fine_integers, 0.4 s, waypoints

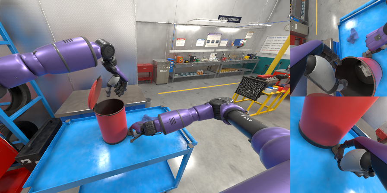R 719 -121 961, 6 3 -100, 98 20 6, 0, tips 57 136 165, 50 192 212, 9 70 112, -17 65 103, -38 66 96. L 838 23 1396, 7 42 -90, -55 77 32, 68, tips 26 -35 218, 37 -129 220, 7 -129 219, -22 -129 212, -48 -134 191. Camera 123 -24 1754, 84 -24 -49, -27 -96 0
71872,-12084,96051,19728,24122,901,0,5710,13609,16523,5007,19205,21247,930,7018,11208,-1689,6549,10317,-3843,6577,9556,83766,2304,139582,-8066,27783,5846,6794,2587,-3507,21772,3672,-12933,21964,676,-12910,21893,-2164,-12870,21247,-4841,-13413,19138

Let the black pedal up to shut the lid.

71598,-12361,95360,19862,24357,126,0,5794,13618,16482,5051,18766,21382,928,7020,11197,-1694,6550,10299,-3821,6583,9550,78321,-4470,144223,-8230,27655,5934,8008,2588,-2856,21768,3670,-13508,21957,678,-13544,21886,-2220,-13643,21242,-4839,-13970,19128
